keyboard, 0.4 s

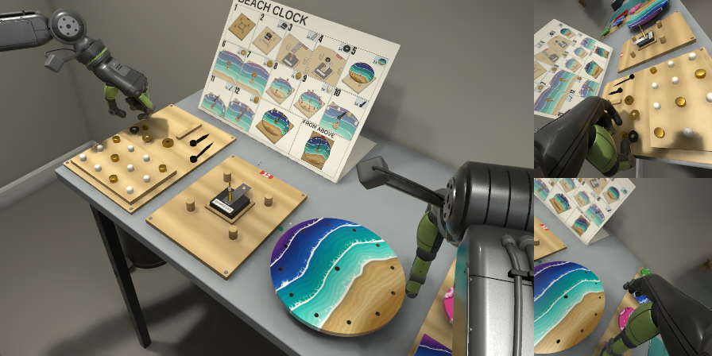R 230 416 314, -1 100 -1, 47 1 88, 96, tips 15 -12 123, 21 106 124, 4 106 125, -13 107 122, -28 104 102. L -276 534 754, 1 100 0, -99 1 15, 15, tips 17 -26 106, 17 -68 108, 7 -44 74, -10 -40 66, -21 -39 59. Base. Camera 571, 4 68 73, 100 -6 0

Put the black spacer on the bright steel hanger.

L> f8 s1
